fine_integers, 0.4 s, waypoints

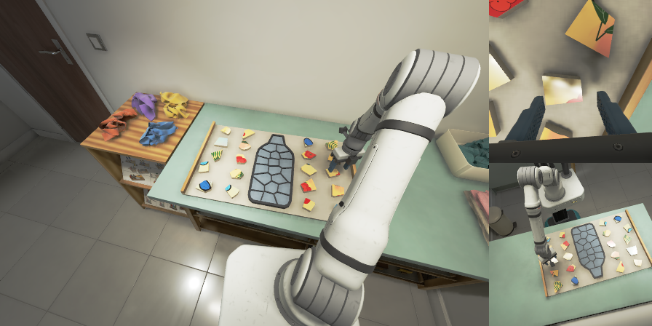R 542 -212 59, 0 0 -100, 29 -96 0, 63. Base. Camera -1 157 739, 62 5 -79, 9 -100 0
54153,-21198,5900,31061,4575,-15,6269,0,0,0

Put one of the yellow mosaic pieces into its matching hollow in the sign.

54605,-20190,6004,31094,4386,-26,6269,2,0,-1
